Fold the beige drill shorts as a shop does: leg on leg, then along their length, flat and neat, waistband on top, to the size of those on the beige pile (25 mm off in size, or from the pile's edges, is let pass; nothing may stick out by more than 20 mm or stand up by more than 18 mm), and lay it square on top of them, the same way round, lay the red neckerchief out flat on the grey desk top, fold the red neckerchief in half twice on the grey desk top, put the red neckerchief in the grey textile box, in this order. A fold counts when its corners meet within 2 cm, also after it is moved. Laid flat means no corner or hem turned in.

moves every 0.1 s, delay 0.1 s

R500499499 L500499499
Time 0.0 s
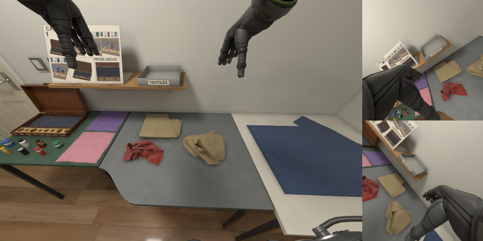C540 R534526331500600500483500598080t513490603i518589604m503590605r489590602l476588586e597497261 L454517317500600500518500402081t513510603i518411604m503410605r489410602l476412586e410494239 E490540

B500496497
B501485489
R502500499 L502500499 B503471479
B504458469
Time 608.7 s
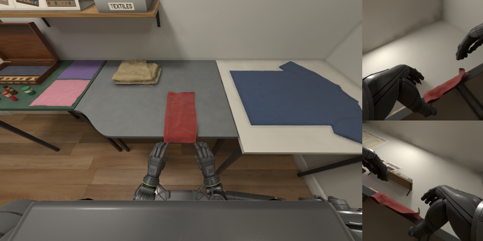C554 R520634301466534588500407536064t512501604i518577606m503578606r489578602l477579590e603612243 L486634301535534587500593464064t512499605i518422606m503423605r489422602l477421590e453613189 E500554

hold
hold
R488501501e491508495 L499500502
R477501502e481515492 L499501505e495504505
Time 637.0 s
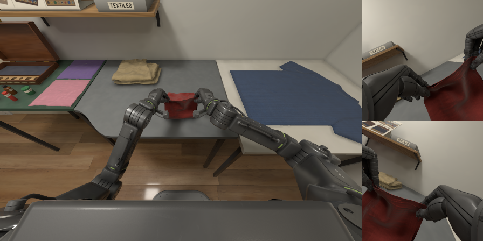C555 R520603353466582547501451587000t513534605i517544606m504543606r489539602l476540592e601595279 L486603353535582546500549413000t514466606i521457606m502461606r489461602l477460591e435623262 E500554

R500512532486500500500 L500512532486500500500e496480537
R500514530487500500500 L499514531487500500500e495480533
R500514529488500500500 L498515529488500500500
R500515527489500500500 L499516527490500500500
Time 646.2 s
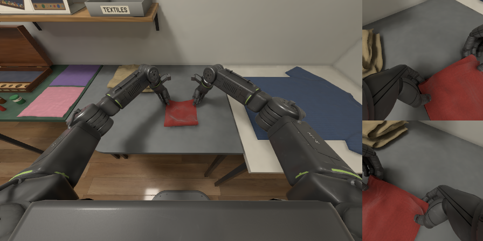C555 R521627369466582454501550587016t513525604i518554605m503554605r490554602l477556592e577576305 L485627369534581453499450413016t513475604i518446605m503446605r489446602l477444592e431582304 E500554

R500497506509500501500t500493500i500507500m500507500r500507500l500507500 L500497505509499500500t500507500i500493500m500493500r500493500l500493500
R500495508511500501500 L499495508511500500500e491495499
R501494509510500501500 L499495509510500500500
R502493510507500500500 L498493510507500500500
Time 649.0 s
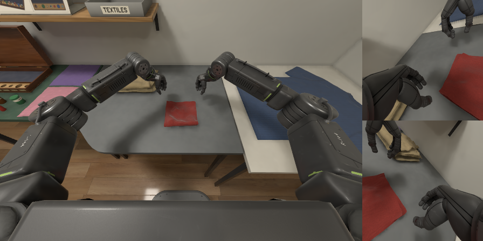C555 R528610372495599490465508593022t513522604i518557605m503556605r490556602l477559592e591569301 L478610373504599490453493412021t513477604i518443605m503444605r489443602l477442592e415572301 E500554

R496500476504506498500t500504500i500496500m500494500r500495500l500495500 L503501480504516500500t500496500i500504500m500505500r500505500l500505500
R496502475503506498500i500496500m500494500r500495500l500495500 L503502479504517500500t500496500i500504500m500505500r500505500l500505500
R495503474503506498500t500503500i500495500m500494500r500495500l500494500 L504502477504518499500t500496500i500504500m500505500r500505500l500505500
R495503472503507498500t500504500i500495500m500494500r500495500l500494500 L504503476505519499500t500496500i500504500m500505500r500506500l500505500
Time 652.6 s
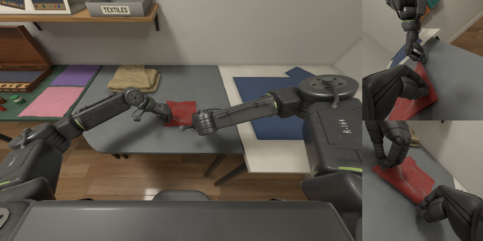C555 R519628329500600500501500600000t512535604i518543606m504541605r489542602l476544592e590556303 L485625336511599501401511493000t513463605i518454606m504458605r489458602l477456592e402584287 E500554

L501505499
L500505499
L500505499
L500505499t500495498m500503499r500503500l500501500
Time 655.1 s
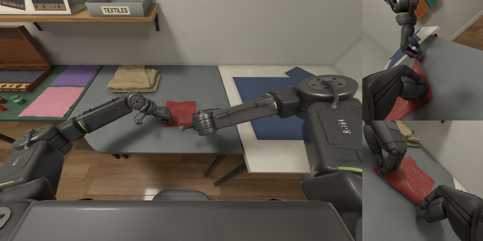C555 R519628329500600500501500600000t512535604i518543606m504541605r489542602l476544592e590556304 L485631336511599501401511493000t512454602i519456605m503460604r489462602l477460592e403586287 E500554

L501501499
hold
hold
L500501499
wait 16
Rt501504499i499496499
hold
hold
Rt500503499i500498499
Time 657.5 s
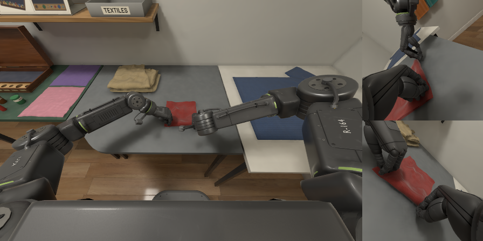C555 R519628329500600500501500600000t512535604i518542605m504541605r489542602l476544592e590556304 L485631336511599501401511493000t512454602i519456605m503460604r489462602l477460592e403586287 E500554

Rm500500499
hold
hold
hold
Rm500499500
hold
hold
Rt501503499i500501500
hold
hold
Rt500503498
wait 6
R500500501
R500500503e497493502
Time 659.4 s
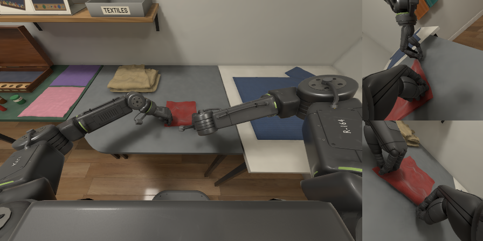C555 R519628329500600500501500600000t512534603i518541605m504541605r489542602l476544592e590556304 L485631336511599501401511493000t512454602i519456605m503460604r489462602l477460592e403586287 E500554

R500500505e495489503
R500500506e495489503
R500500507e497493502
R500500507
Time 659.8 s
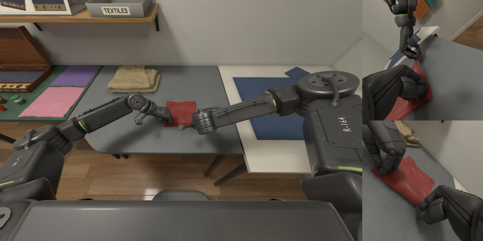C555 R519628331500600500501500600000t512534603i518541605m504541605r489542602l476544592e589553304 L485631336511599501401511493000t512454602i519456605m503461604r489462602l477460592e403586287 E500554

R500500507
R501500506
R501500506t501509497i500496498m500496499r500496500l500496500
R500500505t503522490i498489495m500493497
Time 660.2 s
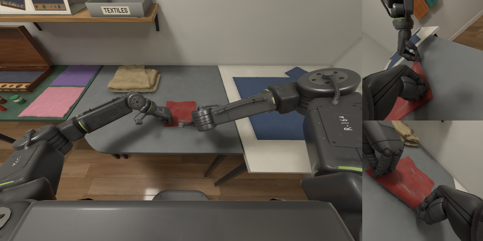C555 R519628333500600500501500600000t512534603i518541605m504541605r489542602l476544592e588553305 L485631336511599501401511493000t512454602i519456605m503461604r489462602l477460592e403586287 E500554

Rt505532482i498484491m501490495
Rt506531482
Rt505526484i497488493
Ri498486492
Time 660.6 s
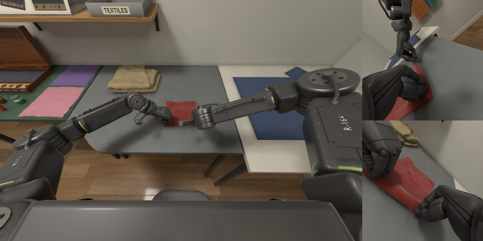C555 R519628335500600500501500600000t511543601i518537603m502540605r489538602l476540592e588553305 L485631336511599501401511493000t512454602i519456605m503461604r489462602l477460592e403586287 E500554

Ri498485492
Rt506522486
hold
hold
Rt506522486m502489494
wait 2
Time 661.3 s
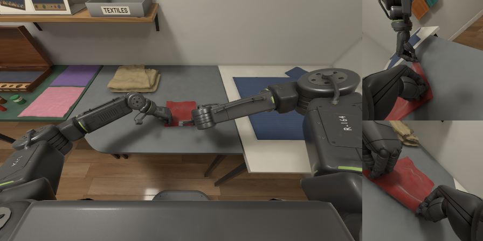C555 R519628335500600500501500600000t511546600i518538604m503540606r489538602l476540592e588553305 L485631336511599501401511493000t512454602i519456605m503460604r489462602l477460592e403586287 E500554

Ri497484491
hold
Ri497484491
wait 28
R501500500
R501501500
R501502501
R501502501499500499500m501489493
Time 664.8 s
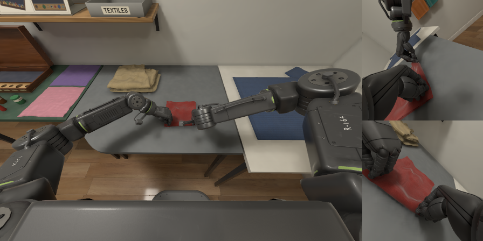C555 R519629335500600500501500600000t512546600i518538604m504540606r489538602l476540592e588553305 L485631336511599501401511493000t512454602i519456605m503460604r489462602l477460592e403586287 E500554

hold
hold
R500500499
hold
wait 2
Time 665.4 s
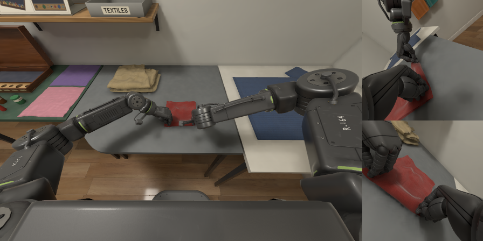C555 R520629335501600499501501600000t511547600i518537604m503539605r489538602l476540592e588553305 L485631336511599501401511493000t512454602i519456605m503460604r489462602l477460592e403586287 E500554

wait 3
R500500500
R500502500
R500503499
R500504499
R500504499
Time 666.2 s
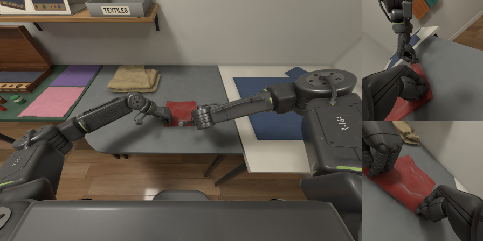C555 R519630335501600499501501600000t511547600i518537604m503539605r489538602l476540592e588554305 L485631336511599501401511493000t512454602i519456605m503460604r489462602l477460592e403586287 E500554

R500504499
R501504499
R501504499
R500499499 L500500499
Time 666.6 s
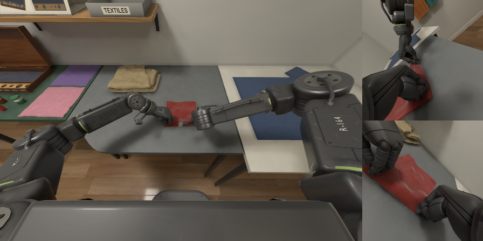C555 R519631336501600500501500600000t511547600i518537604m503538604r489538602l476540592e588555305 L485631336511599501401511493000t512454602i519456605m503460604r489462602l477460592e403586287 E500554

R500499499m502491495
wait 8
R501501500
hold
R501502500
hold
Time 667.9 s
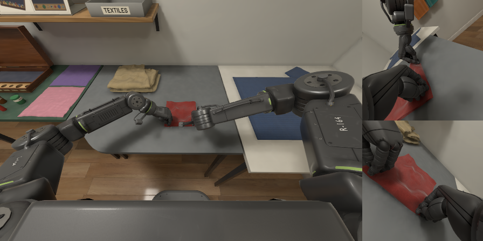C555 R520631336501600500501500600000t511547600i518537604m503538605r489538602l476540592e588555305 L485631336511599501401511493000t512454602i519456605m503460604r489462602l477460592e403586287 E500554

Rm502491495
R500502499 L501500500
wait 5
L500500499
hold
hold
hold
L503489499
L507480499
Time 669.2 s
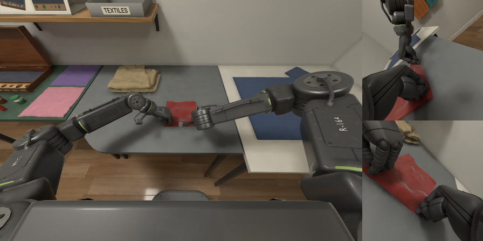C555 R519631336501600500501500600000t511547600i518537604m503538604r489538602l476540592e588555305 L485630336511599501401511493000t512454602i519456605m503460604r489462602l477460592e403586287 E500554

L515480500m501509495
L524488500
L532496499
L535499499
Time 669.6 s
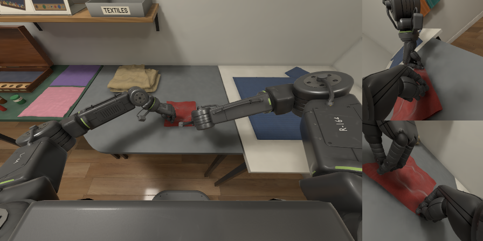C555 R519631336501600500501500600000t511547600i518537604m503538604r489538602l476540592e588555305 L493625336510599501401510493000t512454601i518456605m503461605r489462602l477460592e407585291 E500554

L529505499500500500500t503489494i498510496m501503498r500496500l500496500
L519511499t502495497i499506498m501502499
L509511499t501500498i500504499m500501499
L503506499500500500500t500506500i500501500m500499500
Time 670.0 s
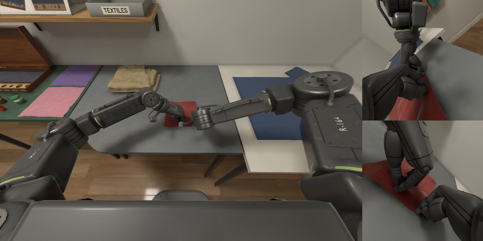C555 R519631336501600500501500600000t511547600i518537604m503538604r489538602l476540592e588555305 L501628336510599501401510493000t512456602i519454606m503460605r489459602l477457592e412587293 E500554

Lt501492496i499509497m500504498r500503500l500504500
Lt503479489i497515493m501507497l500504500
Lt504474484i497518491m501508496
hold
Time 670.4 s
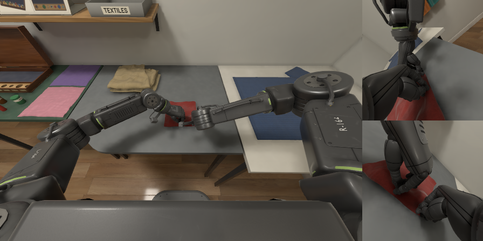C555 R519631336501600500501500600000t511547600i518537604m503538604r489538602l476540592e588555305 L501628335510599501401510493000t512454601i519457605m503461605r489461603l477460592e413587294 E500554

Lt505477485i498516491m501509494
Lt505478486
Lm500509495
hold
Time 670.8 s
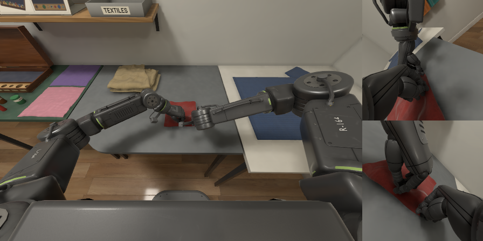C555 R519631336501600500501500600000t511547600i518537604m503538604r489538602l476540592e588555305 L501628335510599501401510493000t512451600i518457604m504460605r489462602l477460592e413587293 E500554

L500502500
L500503500
L500504499
L500504499
L500504499
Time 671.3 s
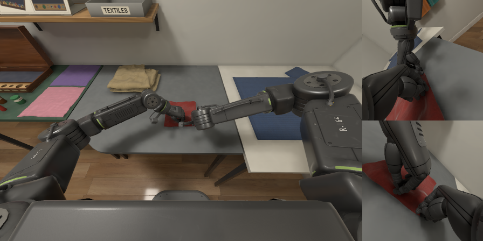C555 R519631336501600500501500600000t511547600i518537604m503538604r489538602l476540592e588555305 L501630336510599501401510493000t512451600i518457604m504460605r489462602l477460592e413588293 E500554

L500504499
L501504499
L501504499
L500504499
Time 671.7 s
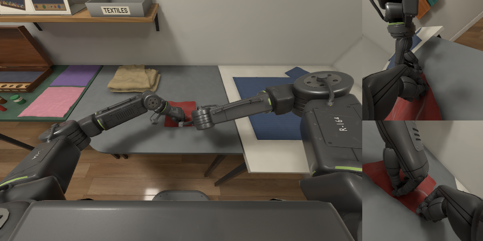C555 R519631336501600500501500600000t511547600i518537603m503538604r489538602l476540592e588555305 L501631336510599501401510493000t512451600i518457604m504460605r489462602l477460592e413588293 E500554

hold
R500500500 L500499500
hold
hold
R500500499 L500500499
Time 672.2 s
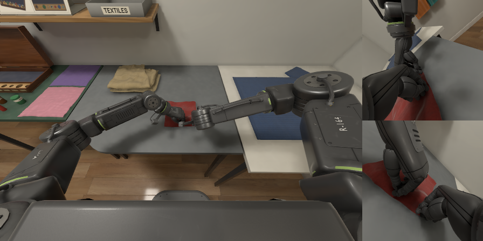C555 R519631336501600499501501600000t511547600i518537603m503538605r489538602l476540592e588555305 L501631336510599501401510494000t512451600i518457604m504460605r489462602l477460592e413588293 E500554

hold
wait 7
L500488500
L500477502
L502472506
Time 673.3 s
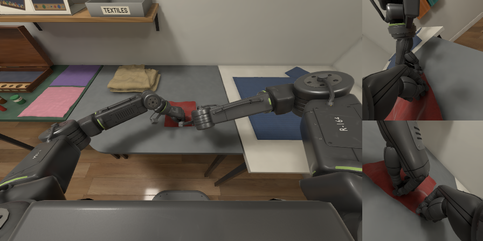C555 R519631336501600499501501600000t511547600i518537603m503538605r489538602l476540592e588555305 L501629336510599501401510493000t512451600i518457604m504460605r489462602l477460592e413588293 E500554

L505477512501501501500
L511482519
L517486527502500500500
L523490535503500500500t503492495i499509496m500504497r500496500l500496500
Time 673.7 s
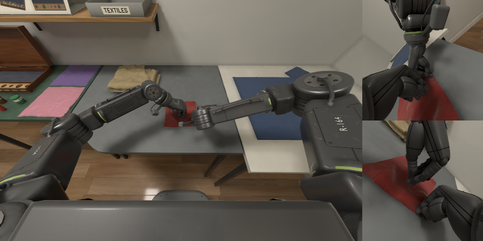C555 R519631336501600499501501600000t511547600i518537603m503538605r489538602l476540592e588555305 L503621341509600501401510494000t512451600i518457604m504460605r489462602l477460592e415584297 E500554

L525493538504500500500t501498498i500505499m499502499
L518496528504500500500t500505501i500502501m499500500
Lt500508502i500500501m500499501
L502499503t500507501
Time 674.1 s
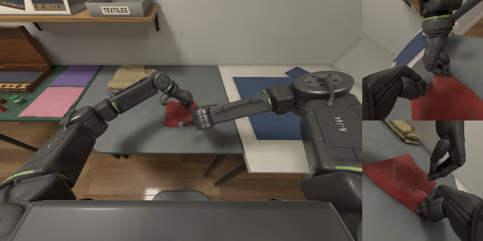C555 R519631335500600499501501600000t511547600i518537603m503538605r489538602l476540592e587555305 L510619352510599505401510495000t512454600i519456606m503460605r489458602l477457592e427582303 E500554

Lt499506501
Li500501499m500499500
Lt499504501i501500500
Lt498504501
